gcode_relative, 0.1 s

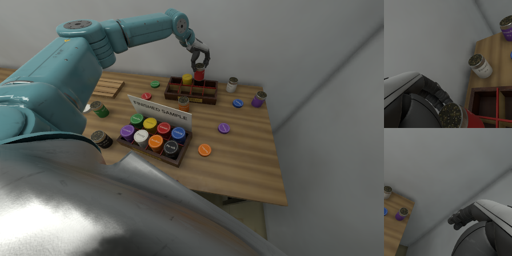R 452 -137 455, 0 0 -100, 100 0 0, 96, tips 15 -12 123, 21 106 124, 4 106 125. L 658 316 143, 2 1 -100, -93 38 -2, 46, tips 16 -16 124, 21 -77 125, 4 -76 125. Base. Head 31 57. Camera 129 37 508, 47 29 -84, 52 -85 0

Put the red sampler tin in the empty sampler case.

T2 G91 G1 X0.0 Y0.0 Z-9.9 A0.0 B0.0 C0.0 S31.4
